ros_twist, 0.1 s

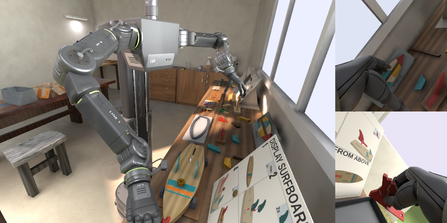R 587 -504 139, 45 -27 -85, 73 -44 52, 1, tips 12 31 104, 20 44 105, 6 45 106, -9 36 47, -18 35 43. L 433 253 261, -1 0 -100, -100 -2 1, 81, tips 13 10 103, 18 -89 104, 3 -90 105, -11 -90 102, -24 -88 86. Base. Camera 738 -643 517, -61 69 -39, 75 66 2

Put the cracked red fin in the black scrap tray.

right_twist: {linear: {x: 0.000, y: 0.000, z: 0.000}, angular: {x: 0.00, y: 0.00, z: 0.00}}
right_gripper: {position: 0.000}
right_thumb: {thumb_x: 0.000, thumb_y: 0.000, thumb_z: 0.000}
right_index: {index_x: 0.009, index_y: 0.009, index_z: 0.004}
right_middle: {middle_x: 0.000, middle_y: 0.000, middle_z: 0.000}
right_ring: {ring_x: 0.000, ring_y: 0.000, ring_z: 0.000}
right_little: {little_x: 0.000, little_y: 0.000, little_z: 0.000}
left_twist: {linear: {x: 0.000, y: 0.000, z: 0.000}, angular: {x: 0.00, y: 0.00, z: 0.00}}
left_gripper: {position: 0.081}
left_thumb: {thumb_x: 0.000, thumb_y: 0.000, thumb_z: 0.000}
left_index: {index_x: 0.000, index_y: 0.000, index_z: 0.000}
left_middle: {middle_x: 0.000, middle_y: 0.000, middle_z: 0.000}
left_ring: {ring_x: 0.000, ring_y: 0.000, ring_z: 0.000}
left_little: {little_x: 0.000, little_y: 0.000, little_z: 0.000}
cmd_vel: {linear: {x: 0.000, y: 0.000}, angular: {z: 0.00}}
